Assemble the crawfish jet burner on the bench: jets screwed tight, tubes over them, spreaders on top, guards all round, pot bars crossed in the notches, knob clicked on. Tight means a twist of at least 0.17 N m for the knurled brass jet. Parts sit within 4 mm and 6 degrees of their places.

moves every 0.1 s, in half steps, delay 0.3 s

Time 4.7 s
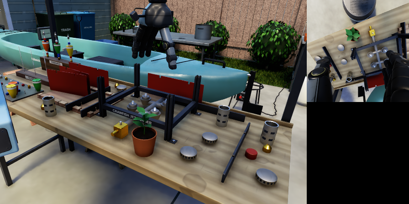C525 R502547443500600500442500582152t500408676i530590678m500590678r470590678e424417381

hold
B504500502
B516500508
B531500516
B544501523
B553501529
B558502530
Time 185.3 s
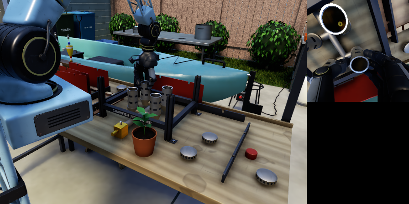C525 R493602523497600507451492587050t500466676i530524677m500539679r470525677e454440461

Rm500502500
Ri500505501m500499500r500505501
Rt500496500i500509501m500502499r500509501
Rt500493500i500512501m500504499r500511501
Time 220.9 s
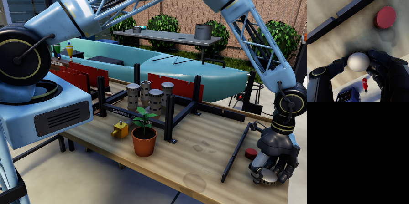C525 R596631388500600499591500540059t500461675i530537677m500543678r470536677e523477423

Rt500511498m500485498r500496500
Rt500512498i500497500m500484498
hold
hold
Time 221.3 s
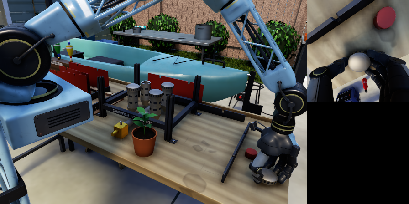C525 R596631388500600499591500540058t500462675i530533677m500544678r470531677e523477423

R500496500
R499488502
R495476507
R489462513
R480444524
R472432534
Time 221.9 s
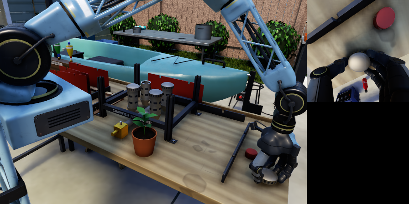C525 R596629389500600499591500540058t500462675i530532677m500544678r470531677e521475423

R463426548e445440537
R453428557500500500500e438440540
R447438567e433442541
R443448572e434448539
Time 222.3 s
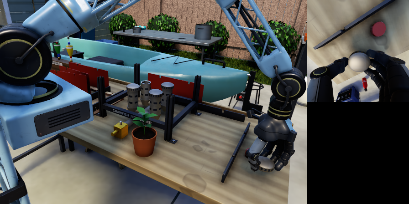C525 R591617395501600499591500540058t500462675i530532677m500544678r470531677e512464428

R440458578e435454542
R436466583e435460542
R434472584500500500500e433464541
R432474583e432466538
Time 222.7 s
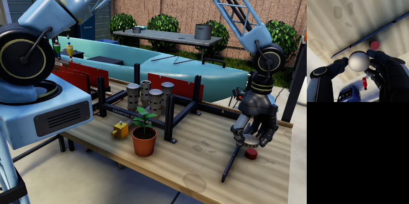C525 R580604409501600499592499540058t500462675i530532677m500544678r470531677e498452436

R431474585e431468534
R434472584e432470532
R434472584e431474529
R434474584e430476527
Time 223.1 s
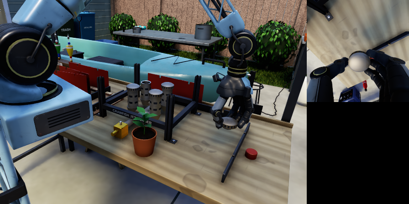C525 R566598428502600499591499540058t500462675i530532677m500544678r470531677e483444445

R434474584e431478525
R436474585e431478523
R433476586e432480521
R433476586502500501500e433482519
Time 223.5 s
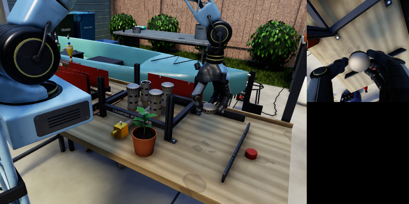C525 R552592446502600499591498540058t500462675i530532677m500544678r470531677e467439451

R434476584
R434478584500500500500
R433478586
R431478585
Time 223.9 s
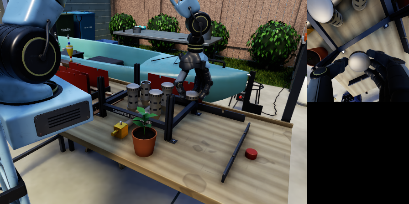C525 R537587465502600500592498540058t500462675i530532677m500544678r470531677e453435455

R433482586e440496516
R434486584e441502520
R433490586e445504520
R433494586e450506519
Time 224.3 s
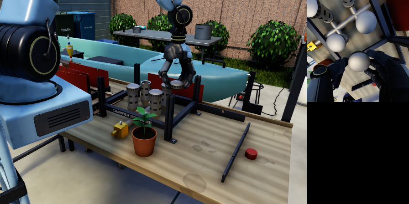C525 R523582483503600500592498540058t500462675i530532677m500544678r470531677e439433458

R433502586503500499500e453512523
R434512584
R438518579
R446524569
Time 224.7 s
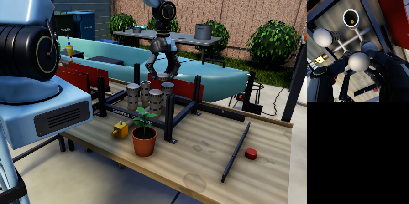C525 R509581502503600500592497540058t500462675i530532677m500544678r470531677e428435463

R458528555
R467528541
R481522523
R492514510
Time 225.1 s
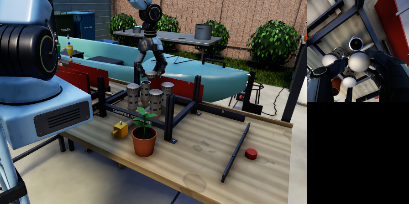C525 R496586519503600500592497540058t500462675i530532677m500544678r470531677e421440470

R499508502
R500502500
hold
hold
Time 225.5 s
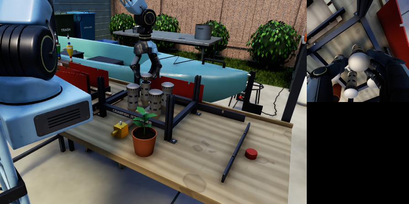C525 R492590523503600501592497540058t500462675i530532677m500544678r470531677e421442472

R501502498
R501506498
R501512498
R498516499t500509498m500487498
